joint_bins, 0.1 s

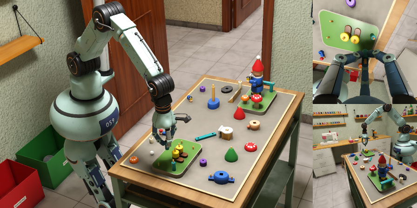R joints 20 33 91 3 51 83, 507 -185 141, 0 1 -100, -25 -97 -1, 10, tips 0 -13 146, 13 6 146, -11 7 146. Torso joints 306. Base. Camera 1229 -1314 1126, -47 71 -52, 86 51 -9

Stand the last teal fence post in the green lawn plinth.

131 130 135 129 119 124 0 128 128 128 128 128 128 128 128 128 128 128 128 128
